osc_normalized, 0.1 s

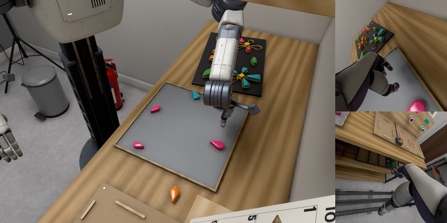R 190 -370 85, 0 0 -100, 100 0 0, 96, tips 15 -12 123, 21 106 124, 4 106 125, -13 107 122, -28 104 102. L 525 260 64, 0 0 -100, 38 -92 0, 24, tips 15 -20 124, 15 -74 125, 7 -43 74, -10 -40 66, -21 -39 59. Base. Camera 876 -247 724, -56 40 -73, 60 80 -2

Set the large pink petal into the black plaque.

[0.000, 0.000, 0.000, 0.000, 0.000, 0.000, -1.00, 0.000, 0.000, 0.000, 0.000, 0.000, 0.000, 0.000, 0.000, 0.000, 0.000, 0.000, 0.000, 0.000, 0.000, 0.000, 0.065, -0.106, -0.026, -0.002, -0.003, 0.020, 0.50, 0.000, 0.000, 0.000, 0.000, 0.000, 0.000, 0.000, 0.000, 0.000, 0.000, 0.000, 0.000, 0.000, 0.000, 0.000, 0.000, 0.000, 0.000]
